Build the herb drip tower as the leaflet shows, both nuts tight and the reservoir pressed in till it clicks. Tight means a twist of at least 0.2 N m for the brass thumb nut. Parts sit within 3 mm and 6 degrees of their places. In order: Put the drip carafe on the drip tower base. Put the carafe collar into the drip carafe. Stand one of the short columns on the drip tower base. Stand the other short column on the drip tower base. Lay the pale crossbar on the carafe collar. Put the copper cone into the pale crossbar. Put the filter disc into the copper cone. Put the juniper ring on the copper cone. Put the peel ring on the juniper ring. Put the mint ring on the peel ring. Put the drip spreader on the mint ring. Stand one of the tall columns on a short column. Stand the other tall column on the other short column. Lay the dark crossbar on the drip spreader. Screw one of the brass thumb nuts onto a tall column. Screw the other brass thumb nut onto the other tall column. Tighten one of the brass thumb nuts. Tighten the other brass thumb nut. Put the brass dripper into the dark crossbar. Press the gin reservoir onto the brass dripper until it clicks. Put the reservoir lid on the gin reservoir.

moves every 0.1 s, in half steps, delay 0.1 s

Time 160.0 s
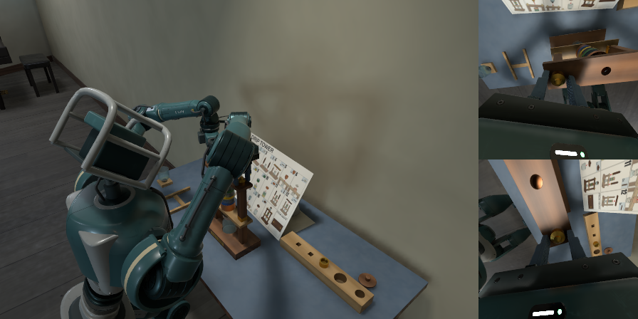C531 R496660467500600500575500566035e496591393 L471661503500600500546500411035e403626528

R499502501500386500500 L500500500500384500500
R499502501500384500500 L500500500500384500500e495482494
R500502500499384499500 L500500500500384500500
R500500500499384499500 L500500500501384499500
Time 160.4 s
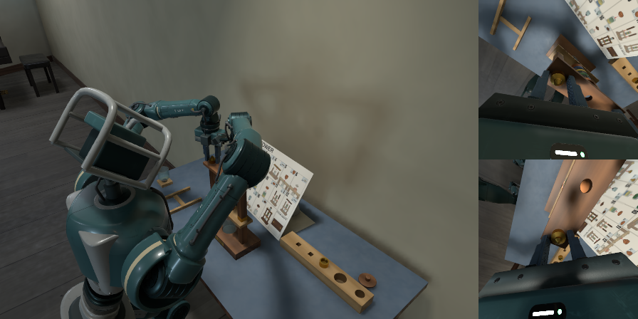C531 R496660467500600500512500599035e502596392 L471661503500600500593500464035e402623527

R499502499500386500500 L500500500501384499500e492480491
R499502499499386501500 L500500500500384500500
R499502499499392501500e522524504 L500500500500392500500
R500500503500430500500 L500500500500432500500
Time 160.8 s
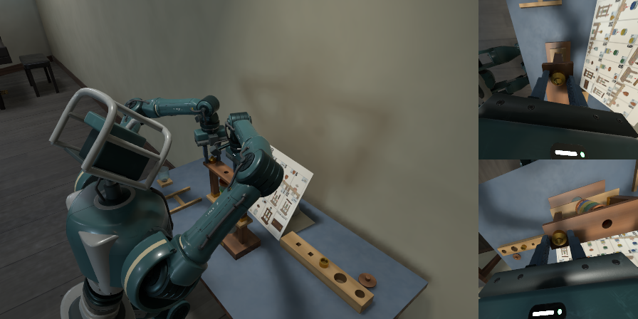C531 R496660466500600500435500576035e509602392 L471661503500600500590500544035e401619526

R499500501500472500500 L500500500500474500500
L500500500
R500500500500500500479 L501500501500500500478
L500500500
